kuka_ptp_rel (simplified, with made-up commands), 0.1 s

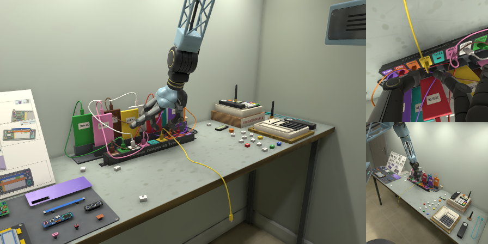R joints -52 65 -5 93 34 1 -86, 599 575 913, 29 24 -93, -24 96 17, 18, tips 0 -17 176, 30 126 156, 0 25 178, -30 79 177. Torso joints 769. Base. Camera -398 589 1231, 95 -9 -29, -9 -100 0

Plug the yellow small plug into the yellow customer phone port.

PTP_REL {A1 -0.11, A2 -1.18, A3 -0.10, A4 1.11, A5 -0.18, A6 0.09, A7 0.16}
GRIP(18.3)
SET_ring({ring_x 0.0, ring_y 3.2, ring_z -0.5})
